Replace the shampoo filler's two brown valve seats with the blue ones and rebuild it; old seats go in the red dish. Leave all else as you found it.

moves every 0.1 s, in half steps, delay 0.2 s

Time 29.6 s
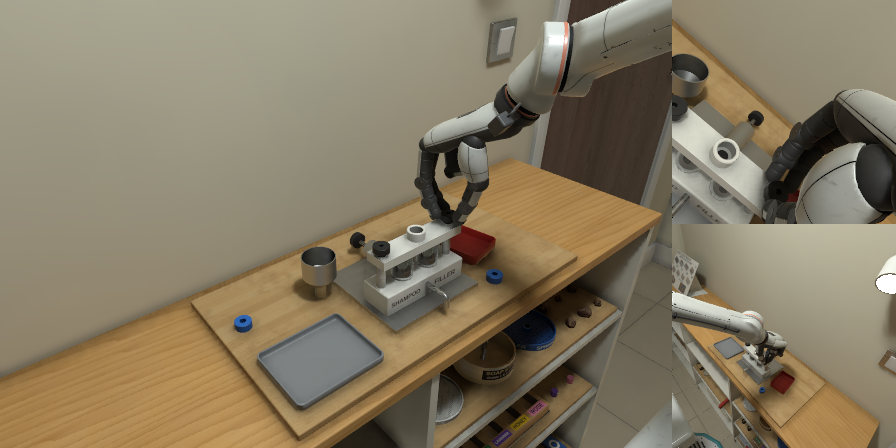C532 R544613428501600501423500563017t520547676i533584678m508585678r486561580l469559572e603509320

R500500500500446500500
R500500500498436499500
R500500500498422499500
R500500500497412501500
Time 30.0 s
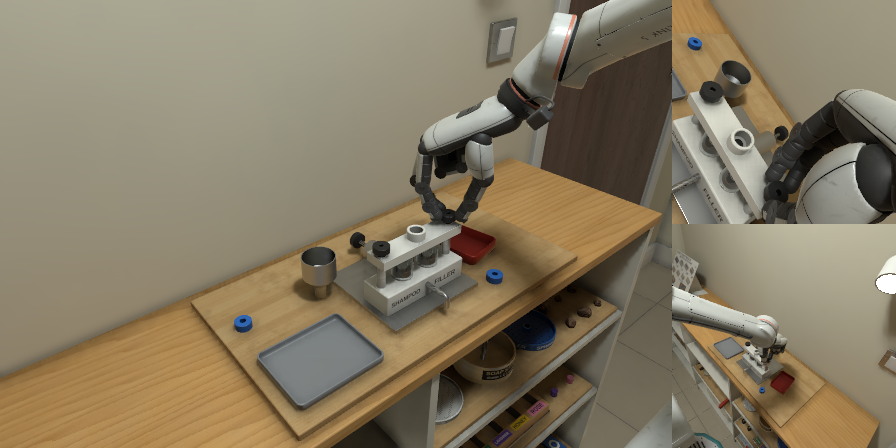C532 R544613428501600501403500525017t520546676i533584678m508585678r486561580l469559572e600510331

R500500500497404501500
R500500500498398499500
R500500500497396496500
R498500499497418496500
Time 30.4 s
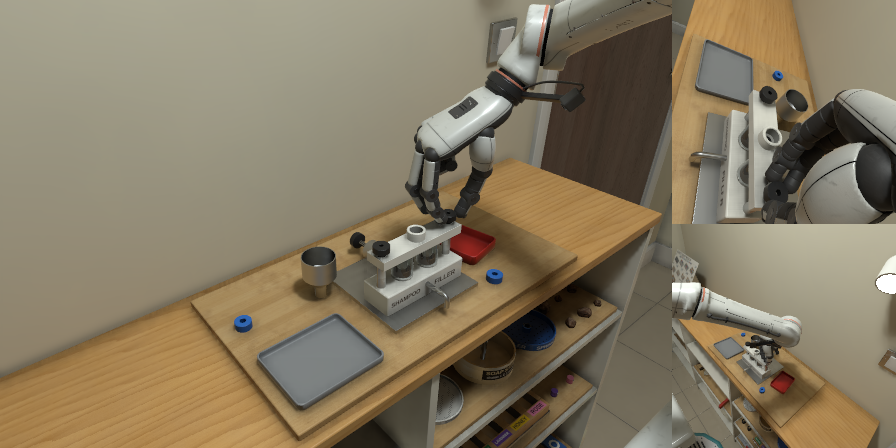C532 R544613428499600502407500463017t521546676i533584678m508584678r486561580l469559572e595516351

R498500499496460498500
hold
hold
Rt499514496i499493498m500494498
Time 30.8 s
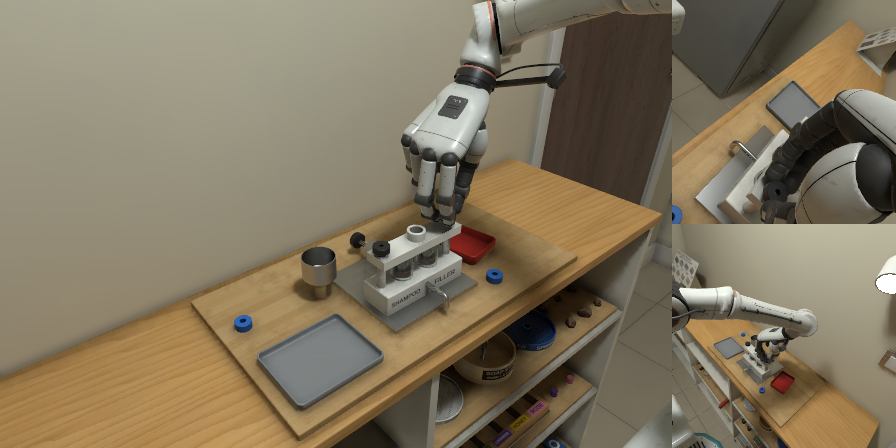C532 R544613428499600501434500425017t522546676i533584678m509584678r486561580l469559572e591521361

R501498498499502497500t500505498i500497499m500498499
R501498498499504497500t500499500i500501500m500501500
R501498498501514498500t500499500m500501500
R502498496500550500500t500499500i499502500m500502500
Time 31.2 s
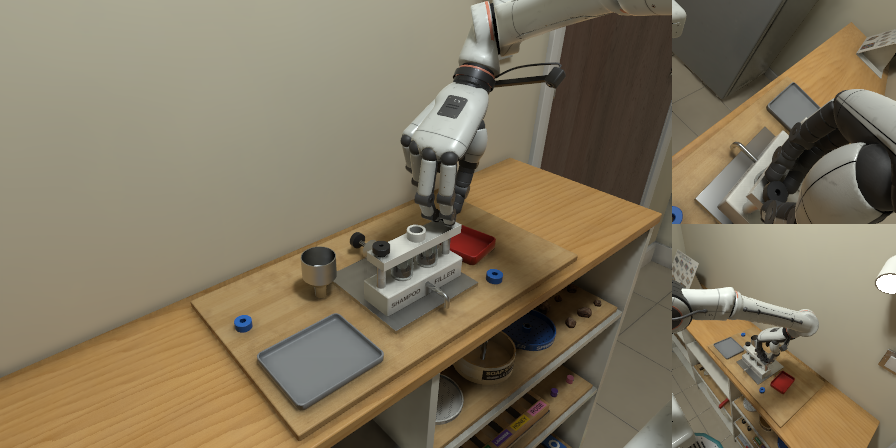C532 R544613428500600500433500426019t521544676i534584678m509585678r486561580l469559572e591521361

R502498496500586500500t500498500i500503500m500502500
R504498497502600501500t500496500i500506500m500506500r500499501l500499501
R502498496504602502500t501495500i500507500m500507500r500497504l501497504
R502498496504596502500r500496506l501497508
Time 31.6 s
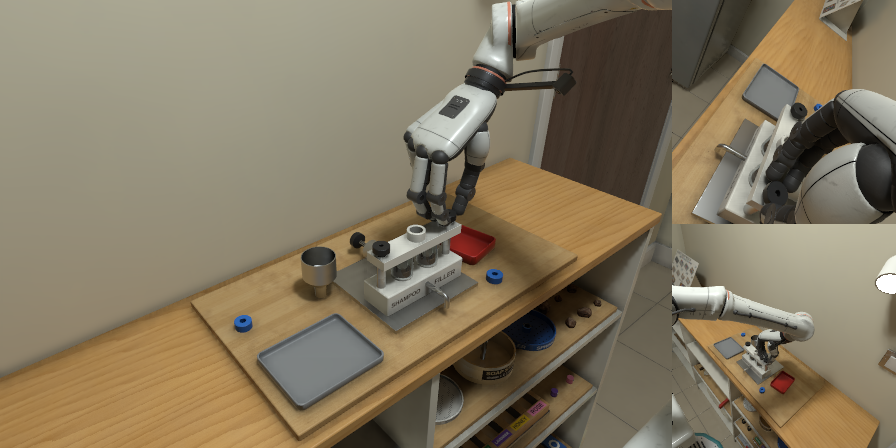C532 R544613428501600499404501471026t521541677i534588678m509588678r486561580l469559573e596514349

R504496497504588502500t500499500r500498509l500499506
R503496499504576500500t500501500l501500503
R503498499504562500500r500500506l501500502
R501498498504552500500r500500503l501500502
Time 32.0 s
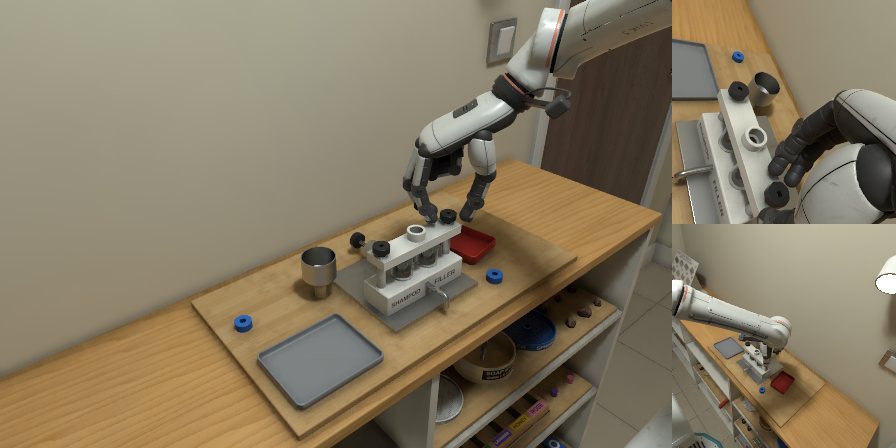C532 R544613428500600499405500531034t522538677i533594678m509593678r486557588l469556580e601509329

R501498498503550499500r500500503l500500502
R501498498503546499500r500500502l500500503
R503498499503542499500
R503498499503536499500
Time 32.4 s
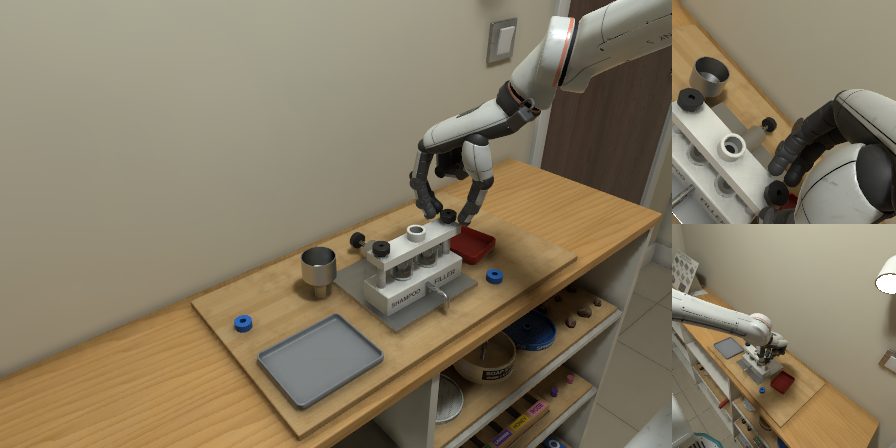C532 R544613428500600499425500566033t522539677i533594678m509593678r486557593l469556582e603509319

R500498500503534499500l501499501
R500498500501534498500
R500498500501534498500
R501500498501534498500
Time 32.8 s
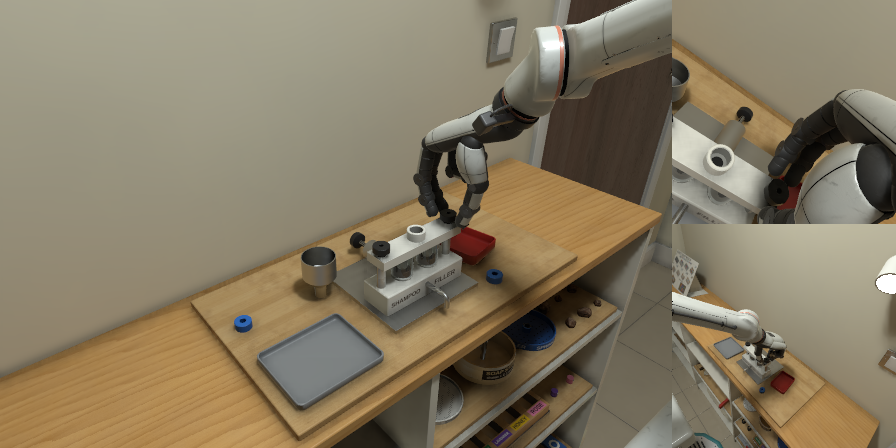C532 R544613428499600500447500585033t522539677i533594678m509593678r486557594l470555584e605509315

R501500498501534498500
R500498500501536498500
R502498501501536498500
R502498501501536498500
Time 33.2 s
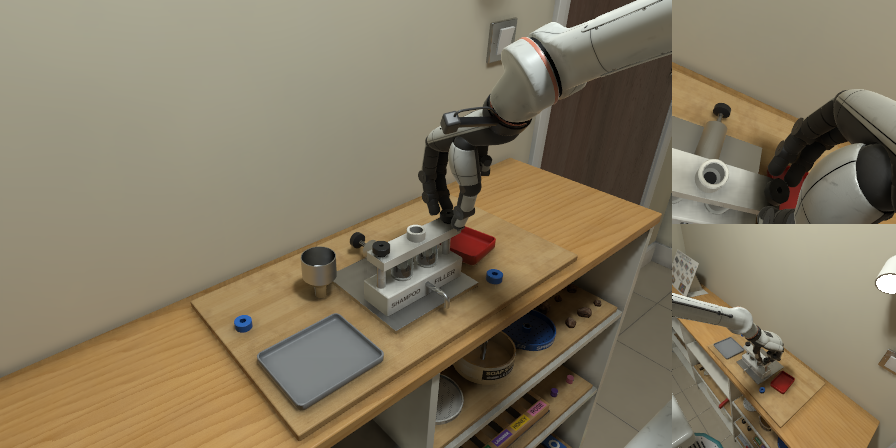C532 R544613428499600499471500596033t522539677i533594678m509593678r486557594l470555585e606509315

R500498500501536498500
R500500500501548498500
R502500501501564498500
R499498502501574498500
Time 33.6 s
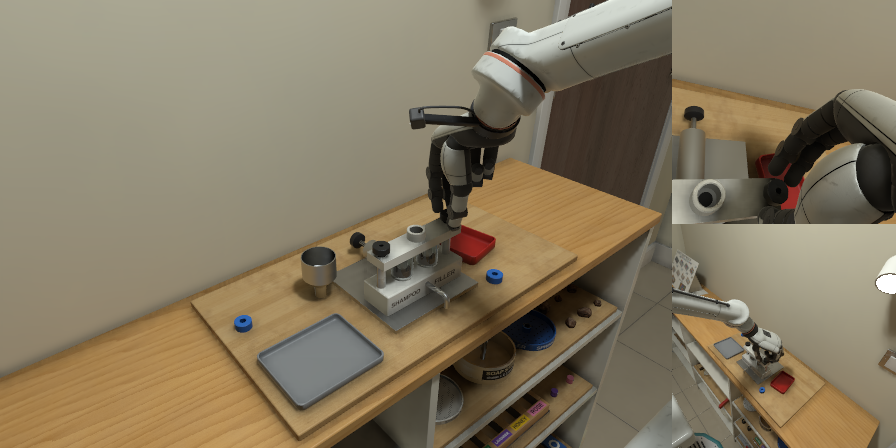C532 R544613428499600500506500600033t522539677i533594678m509593678r486557594l470555585e604508317

R499498502499586497500
R500500500499594497500
R500502500499598497500
R500502500496600498500
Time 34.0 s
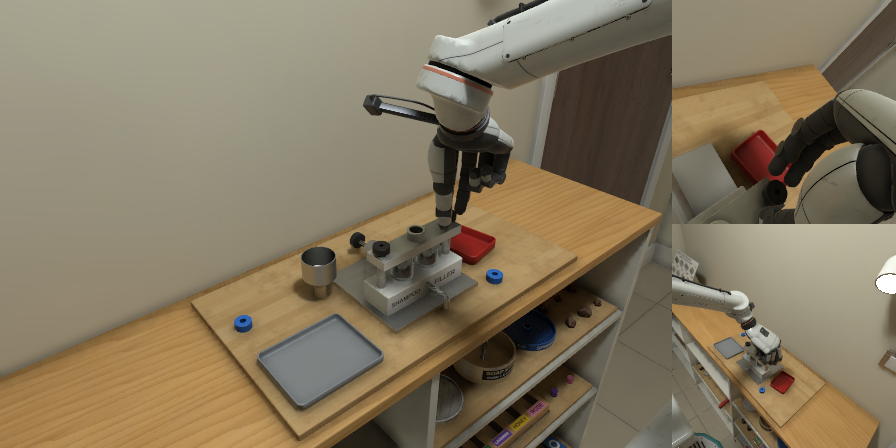C532 R544612428499600501565500576033t522539677i533594678m509593678r486557594l470555585e593510329

R500502500496602498500
R501502498496604498500
R501502498497604501500
R501502498497602501500
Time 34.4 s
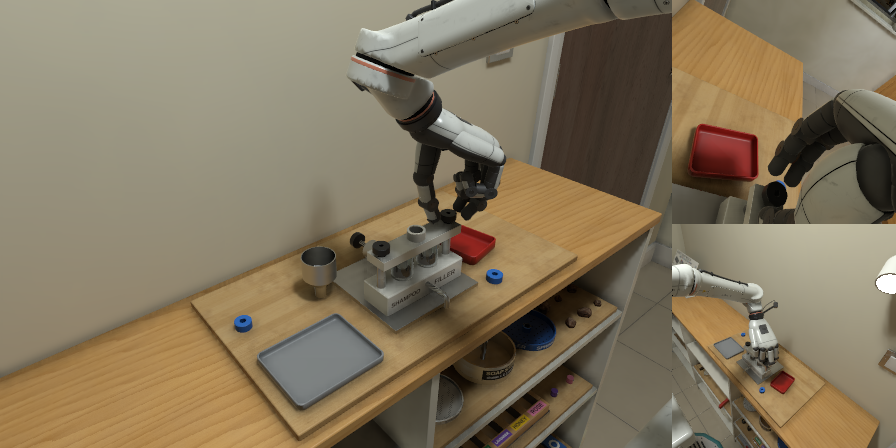C532 R544612428500600502598500518033t522539677i533594678m509593678r486557594l470555585e578517346

R501500498496602503500
R500500500496604503500
R502500501496602503500
R503502499498602504500
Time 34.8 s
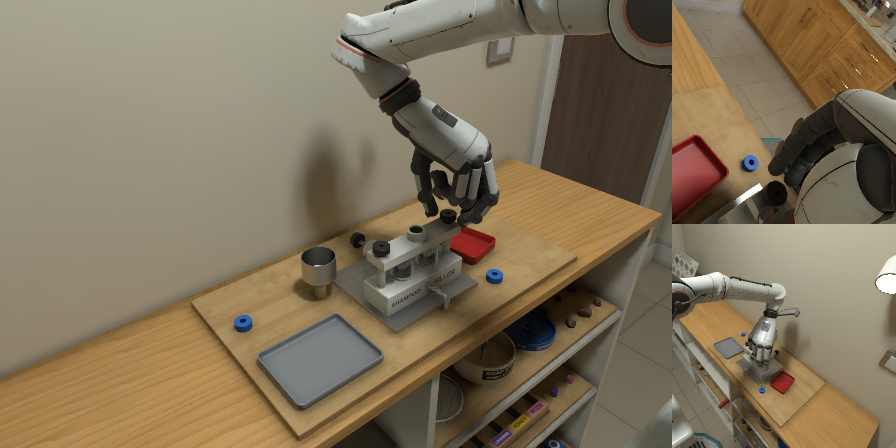C532 R544612428501600502576501435033t522539677i533594678m509593678r486557594l470555585e573526362

R503500499498598504500
R503496499498592504500
R501496498498564504500
R501496498500528504500
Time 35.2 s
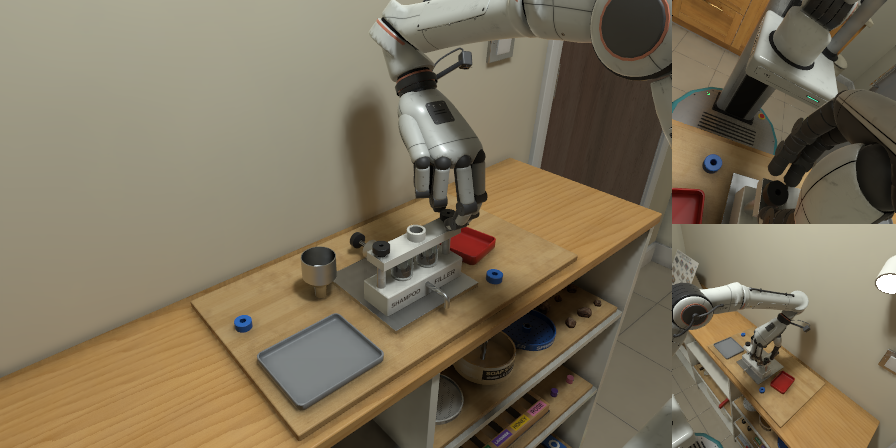C532 R544613428502600501519501402033t522539677i533594678m509593678r486557594l470555585e579529369

R501498498500506504500
hold
Rt500501500m500499500
Rt500506500i500496500m500495500
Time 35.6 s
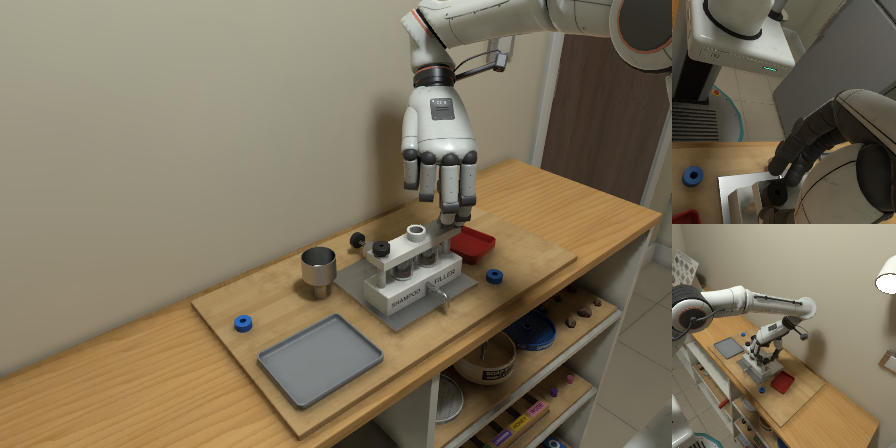C532 R544613428501600500498500400033t522539677i533594678m509593678r486557594l470555585e581528369

hold
R500498500500498500500t500505500i500496500m500495500
R500498500500496500500t499500500i500496500m500495500
Ri500496500m500495500
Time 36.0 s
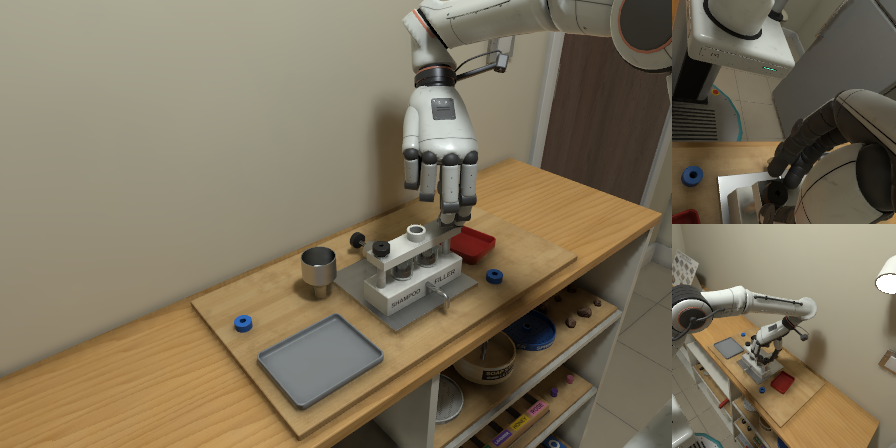C532 R544613428500600500499500400025t522543677i533590678m509589678r486557594l470555585e581528369

R502500496502498501500i500496500m500495500
Ri500496500m500499500
R503498499500498500500t501506499i500499500m500498499
R502498501500494500500t501513497i499497499m500495498r500500496l500501497
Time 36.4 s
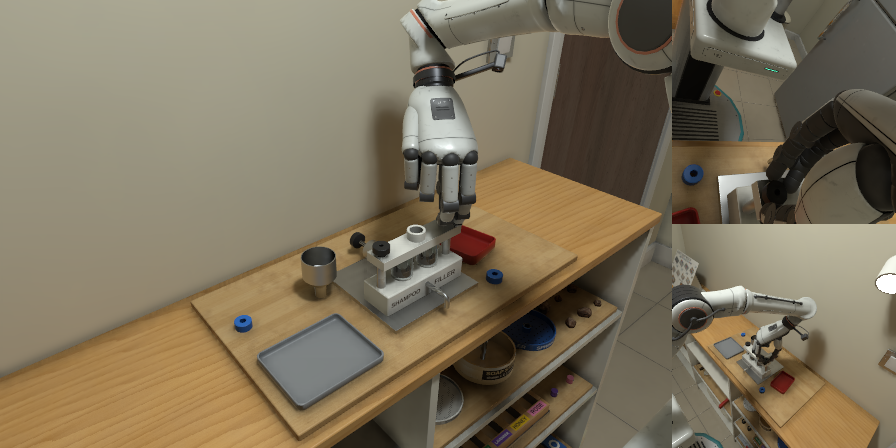C532 R544613428500600501501501400021t521543677i533586678m509584678r486557594l470555585e581528368

R502498501500492500500t502518495i499494497m500492496l501501496
R501498498500470500500t501512497i499495498m500493497r500500496
R502498496500434500500t501513497i499493498m500492497r500500496l501501496
R502498496501410498500t500514496r500500496
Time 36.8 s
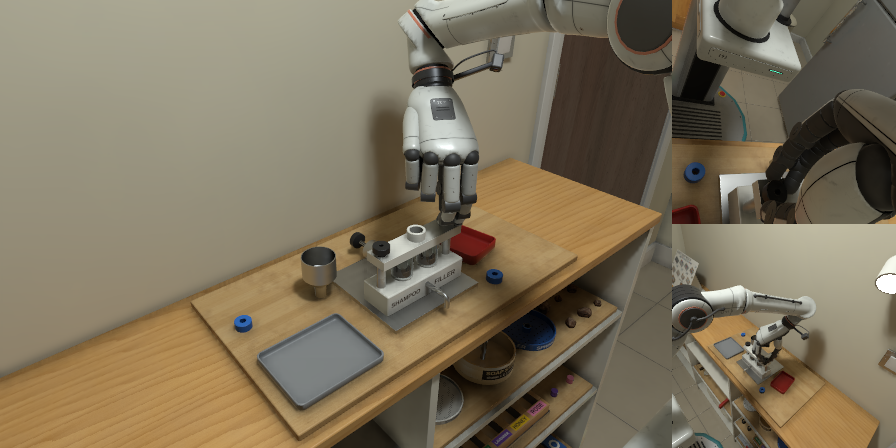C532 R544613428499600500507500400017t522546676i533586678m509584678r486557590l470556581e579529369

R501500498501400498500t500516496i499493498m500491497r500501496l501501497
R503500499502400496500t501518495i499492498m499491496r500501496l500501497
R503498499502398496500t501518494i499491497r500501496l500501497
R503500499502396496500r499501496l500501497
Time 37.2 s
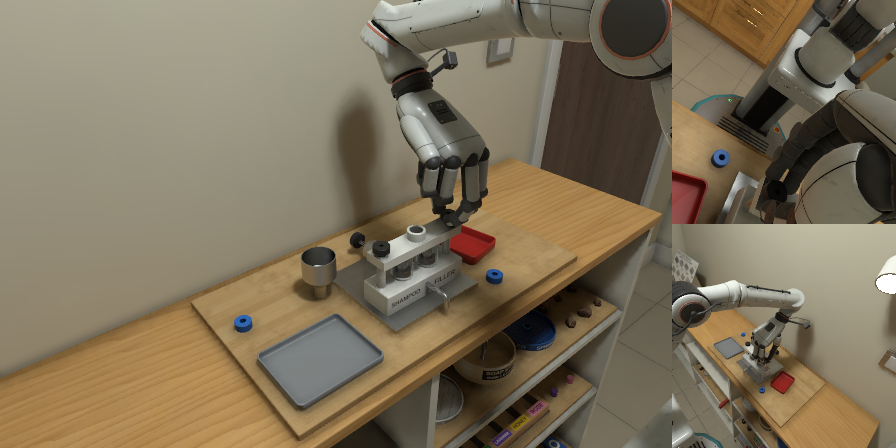C532 R544612428499600500575501434017t522546677i534585678m509583678r486558585l470557577e573527362

R503500499501398498500m500491496r499501497l500501497
R503498499501400498500
R503498499503400499500i498493498r500502498l500501498
R503498499503398499500
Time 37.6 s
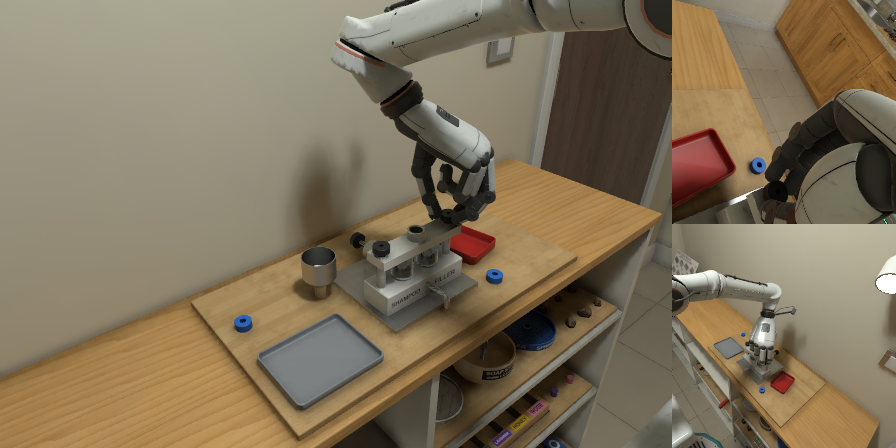C532 R544613428499600500600501498016t522546676i534584677m508583678r486559581l469559573e577518347

R503498499502400501500
R503498499502400501500
R503498499504400502500
R503500499504410502500
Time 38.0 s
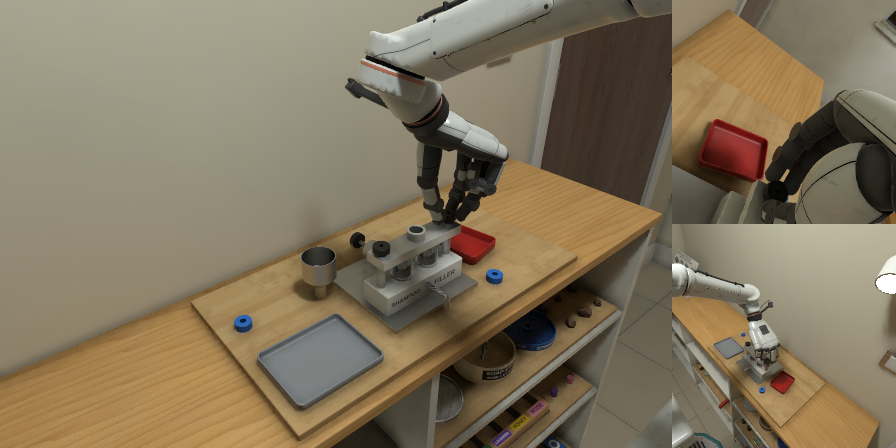C532 R544612428501600499564500576016t522546676i533584678m508583678r486560580l469560572e592510330

R503500499501422503500
R503500499501432503500
R503500499501440503500
R503500499501452503500
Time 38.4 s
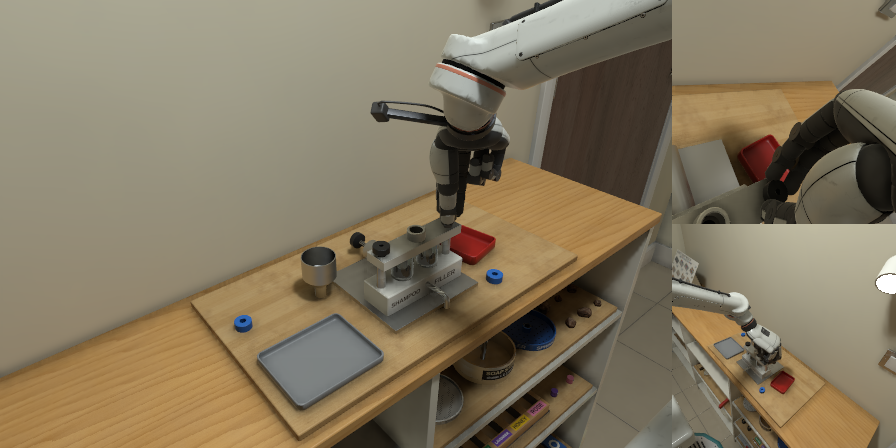C532 R544612428501600500507500600016t522546676i533585678m508583678r486560580l469560572e603508318

R502500501501464503500
R501500498498468504500t500518495i499491497r499501499
R501500498498468504500
R501500498499466502500
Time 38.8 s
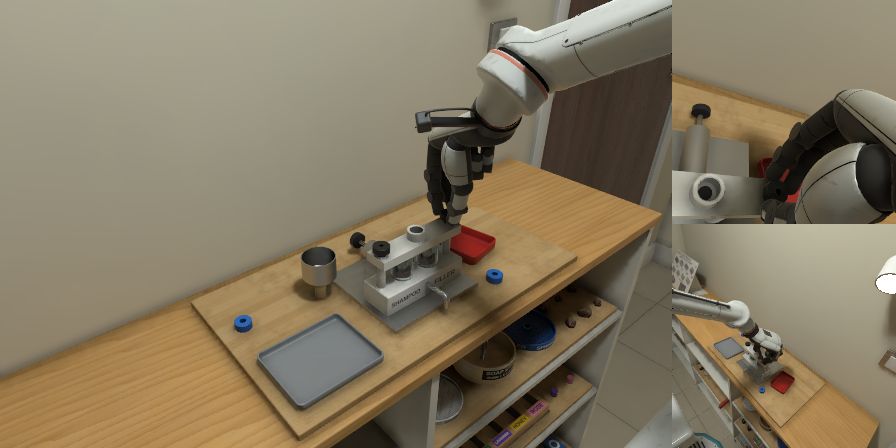C532 R544612428501600500474500597016t522547676i534585678m508583678r486560580l469560572e606509315

R501500498499466502500
R500500500499468502500
R500500500499468502500
R501500498499466502500
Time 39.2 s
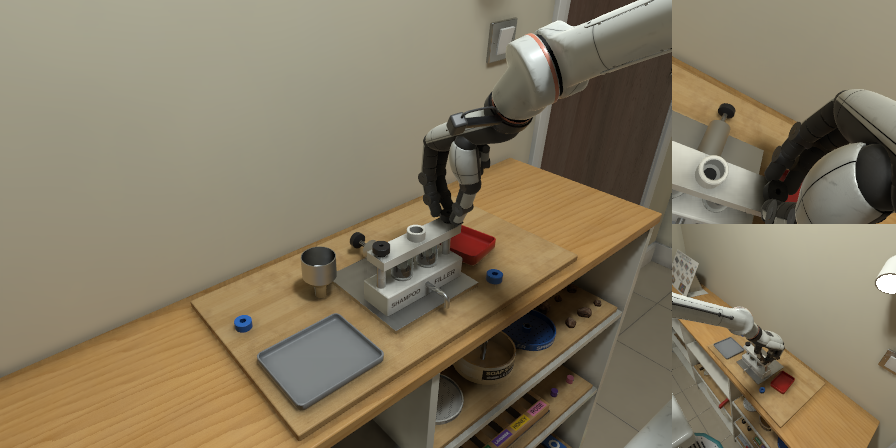C532 R544612428501600501450500587016t521546676i534584678m508583678r485561579l469560572e605509315

R501500498499466502500
R500500500499466502500
R500500500500462500500
R499500497500454500500
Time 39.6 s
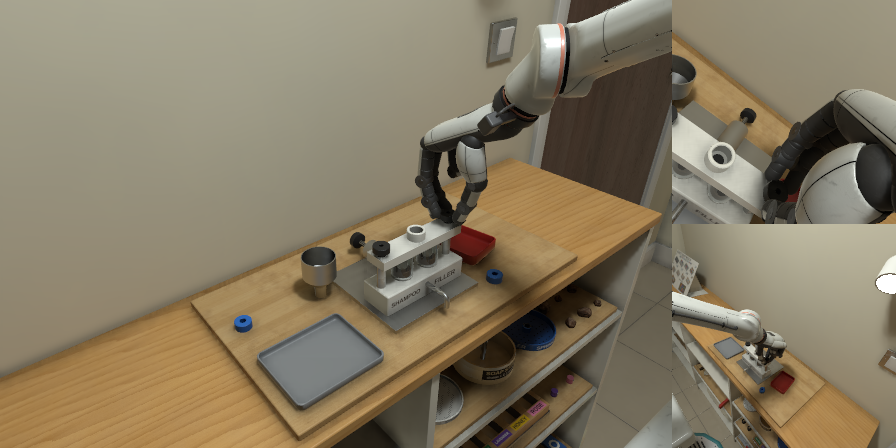C532 R544612428500600501432500573016t521546676i534584678m508583678r485561579l469560572e604509318

R498498499499446502500
R500498500499444502500
R501500498500436500500
R501500498498424499500
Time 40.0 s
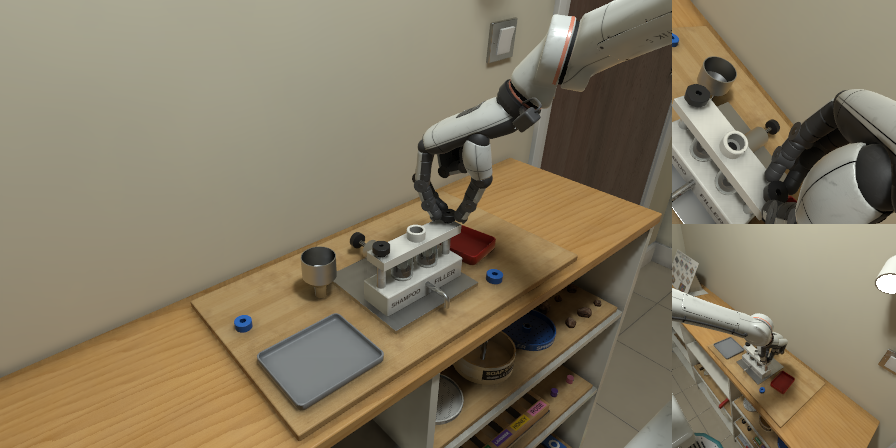C532 R544612428500600501408500539016t520546676i534584677m508583678r485561579l469560572e601509327

R500498500498414499500
R500498500497408501500
R501500498498402499500
R501500498498398499500
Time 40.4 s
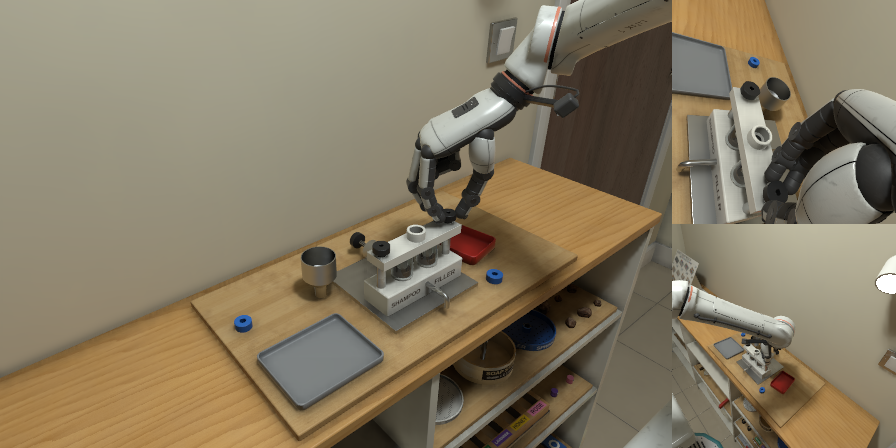C532 R544612428499600502403500476016t521546676i534584677m508583678r485561579l469560572e597513345

R501498498496412498500
R500500500497450496500
R499500497497484496500
R501498498
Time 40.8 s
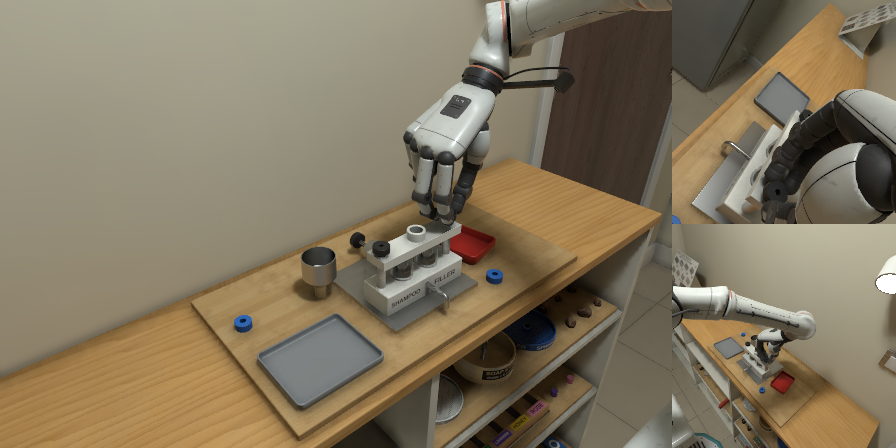C532 R544613428499600501434500425016t521546676i534584677m508583678r485561579l469560572e591520360

hold
hold
R501498498501502498500t501512497i498495499m500494498
Rt500503500i500499500m500499500
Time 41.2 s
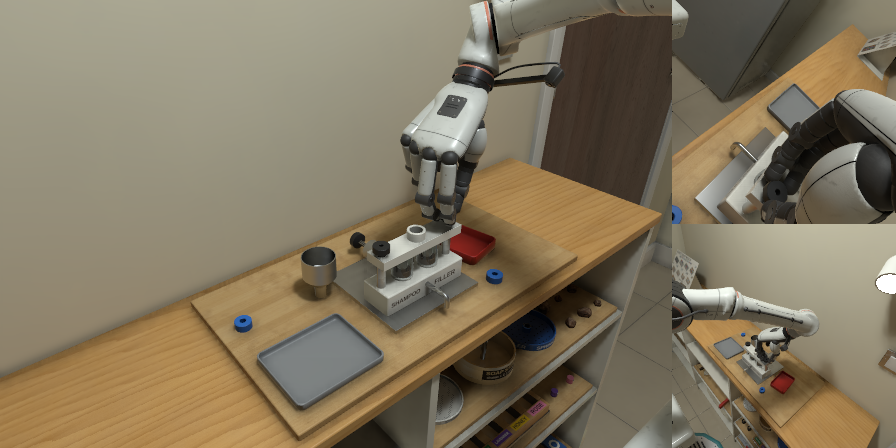C532 R544612428499600500435500424016t521546676i534584677m508583678r485561579l469560572e591521361

R502498496500506500500t500499500i500501500m500501500
R501498498500516500500t500499500m500501500
R503498499500548500500t500499499i500502499m500502499
R501498498500584500500t500498500i500503500m500503500
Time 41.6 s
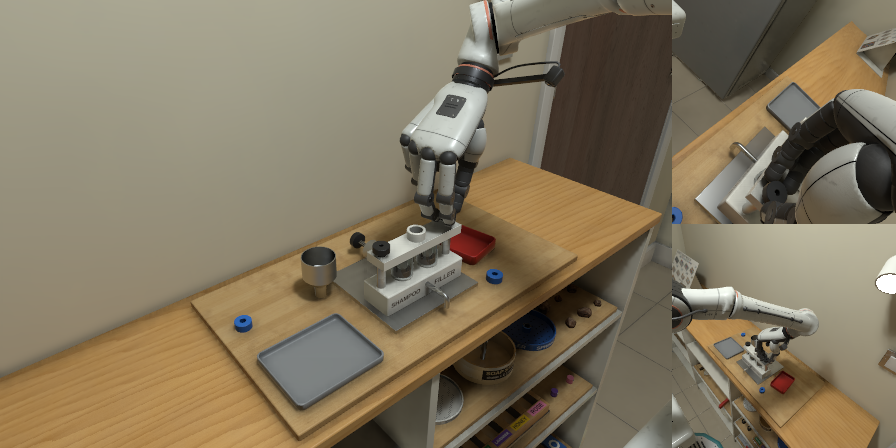C532 R544612428500600500432500427019t521544677i534585678m508584678r485561579l469560572e591520360

R502498496502600501500t501494500i500507500m500509500r500499502l500499502
R502496496504602502500t501494500i500507501r501495505l501496504
R504496497504596502500t501496500r500497509l500498506
R504496497504588502500t500501500i499502500r500499505l502497506
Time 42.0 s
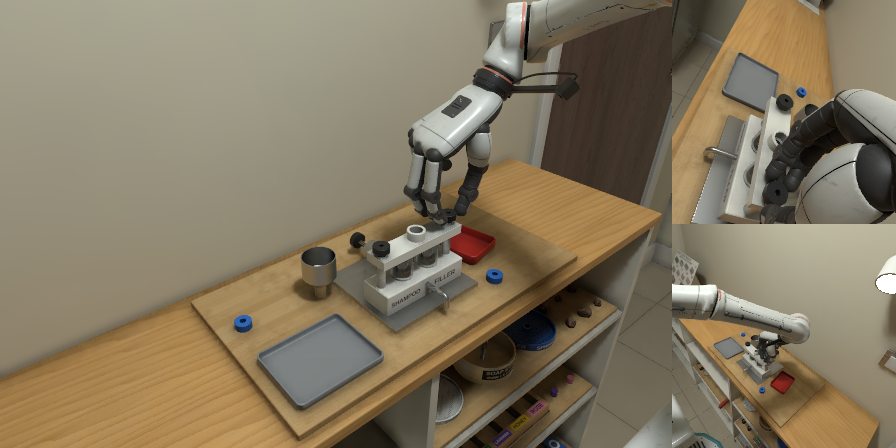C532 R544613428501600499402501480030t521540677i534591678m509590678r486560580l469559573e598512343

R503498499504578502500t500502500r500500503l501499508
R501496498504562500500r500500503
R501498498504552500500
R501498498504550500500r500500503l500500502
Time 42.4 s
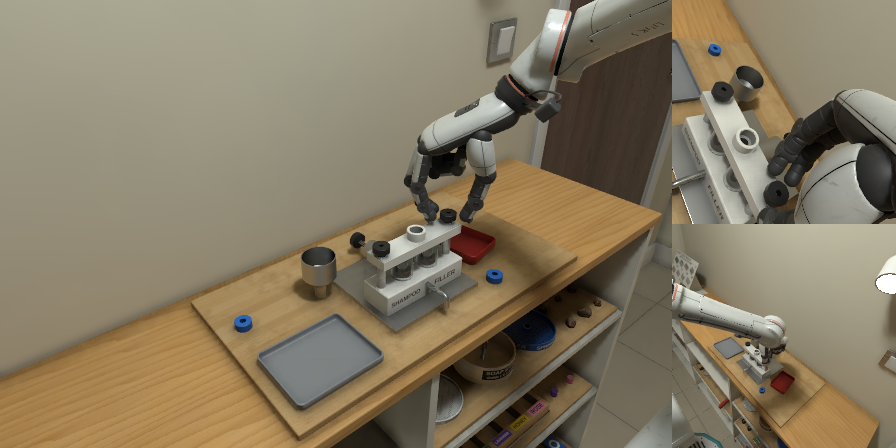C532 R544613428500600499410501543034t522539677i533594678m509594678r486557588l470555582e601509326

R501498498503546499500r500500503
R501498498503540499500r500500503
R501498498503536499500r500500503l501500500
R501498498501534498500
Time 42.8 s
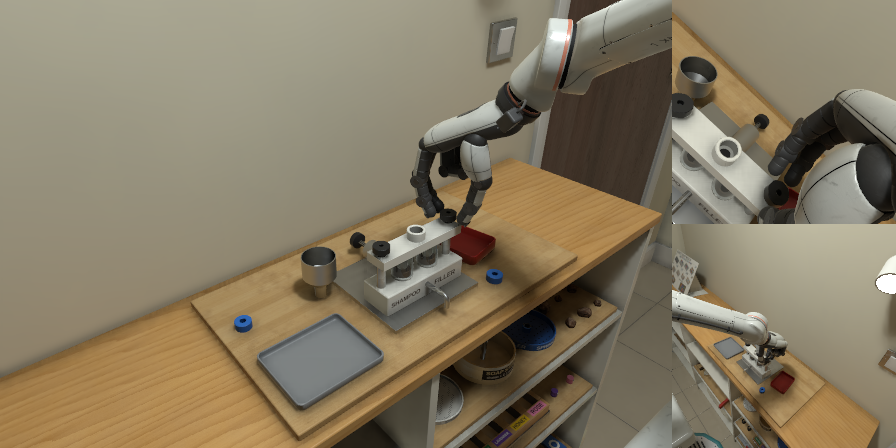C532 R544613428500600499431500572034t522539677i533594678m509594678r486557592l469555585e604508318

R500498500501532498500
R502498501503532499500
R503498499501534498500
R501500498501536498500
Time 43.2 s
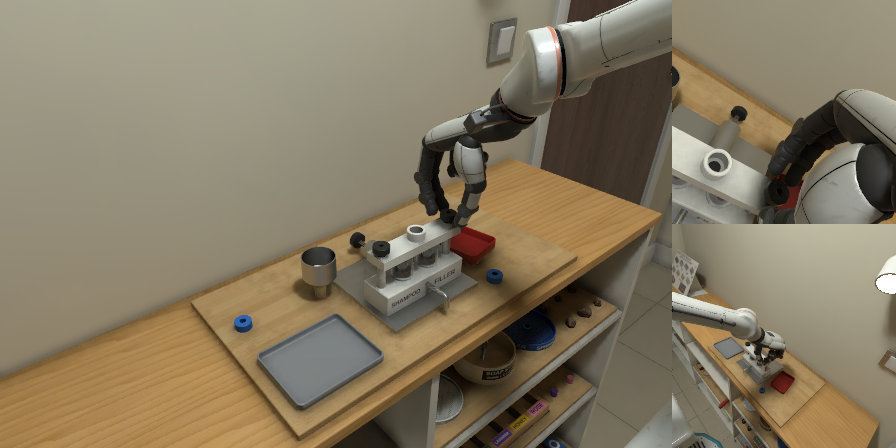C532 R544612428499600500455500589034t522539677i533594678m509594678r486557594l470555585e605509315

R500498500501536498500
R500498500501536498500
R502498501501536498500
R502500501501536498500
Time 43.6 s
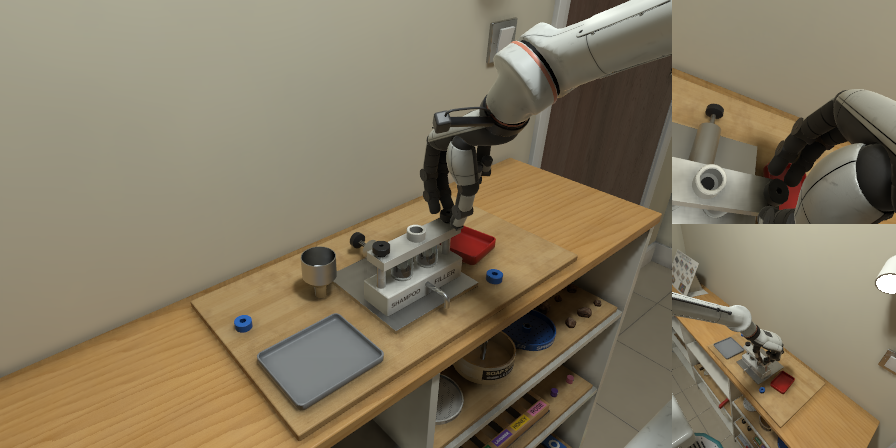C532 R544612428499600500481500598034t522539677i533594678m509594678r486557594l470555585e606509315

R500500500500548500500
R500500500500564500500
R500498500499574497500
R500500500499586497500
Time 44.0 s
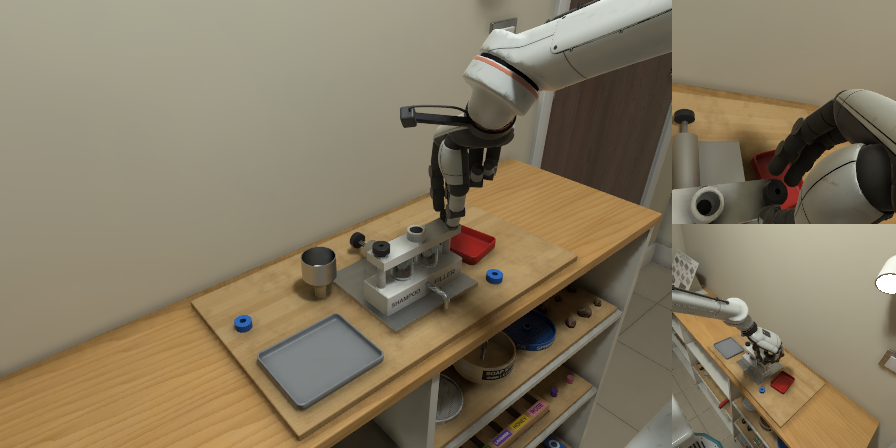C532 R544612428499600501519499598034t522539677i533594678m509594678r486557594l470555585e603509319

R500500500498594499500
R500502500496602498500
R501502498496604498500
R501502498496602498500
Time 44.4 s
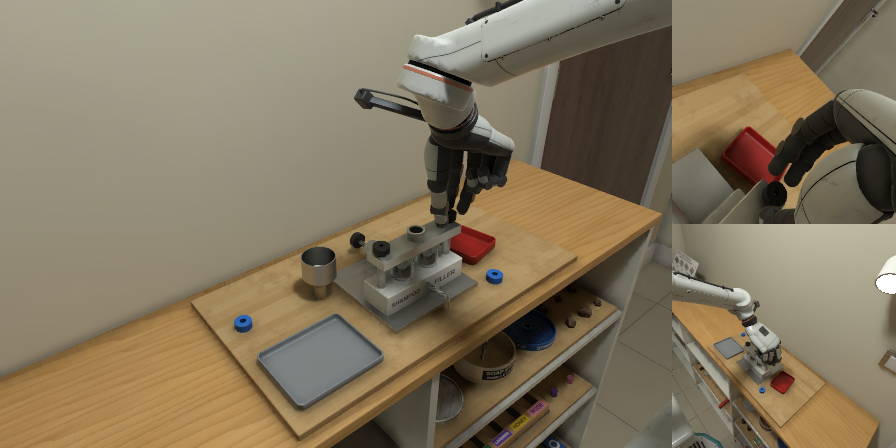C532 R544612428499600502578500562034t522539677i533594678m509594678r486557594l470555585e589511333

R501502498496602500500
R499504497496604500500
R499504497496602500500
R501502498496602503500
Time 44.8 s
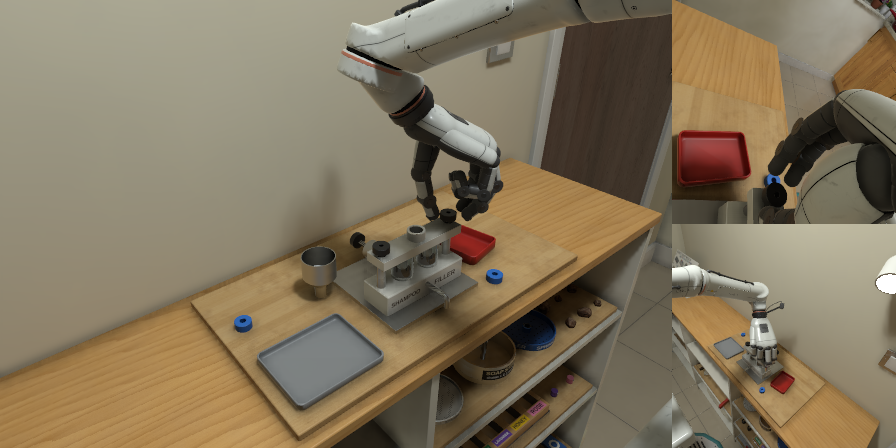C532 R544612428500600502599500488034t522539677i533594678m509594678r486557594l470555585e576520350

R503500499496604503500
R501500498496602503500
R501500498498602504500
R501500498498598504500
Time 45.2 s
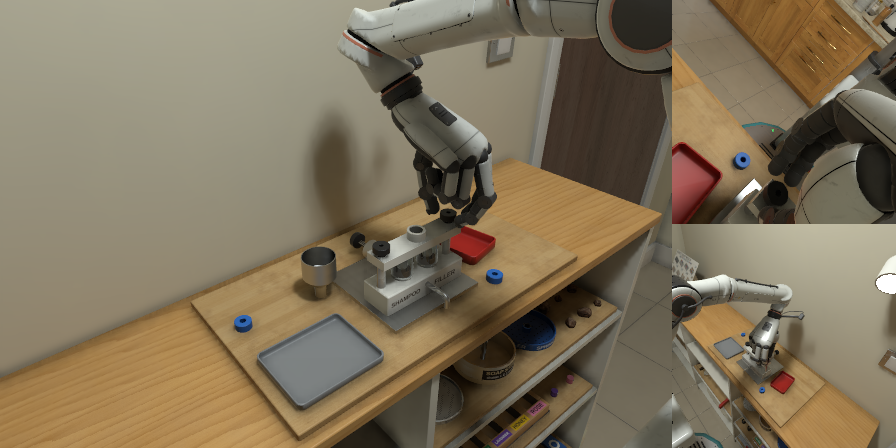C532 R544612428501600502562501421034t522539677i533594678m509594678r486557594l470555585e574528365

R501498498497594505500
R501498498497566505500
R501496498500528504500
R499496497500506504500
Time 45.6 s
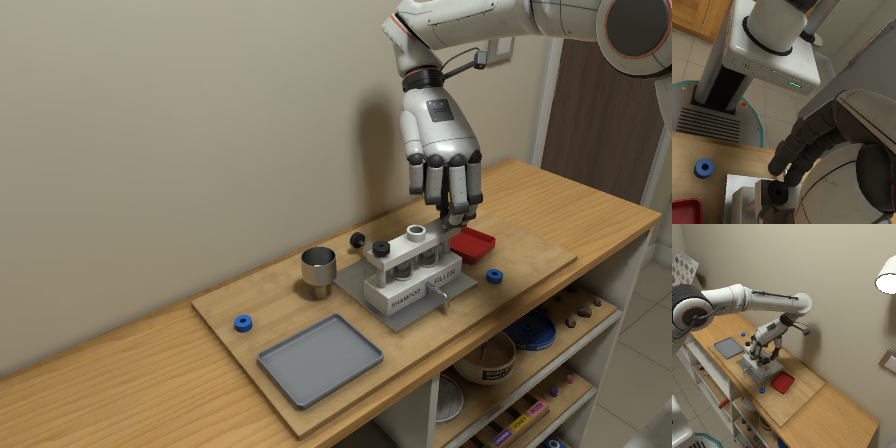C532 R544613428502600501505501400034t522539677i533594678m509594678r486557594l470555585e580529369

R501498498
Rt500501500m500499500
Rt500505500i500496500m500495500
R501498498500498500500t500505500
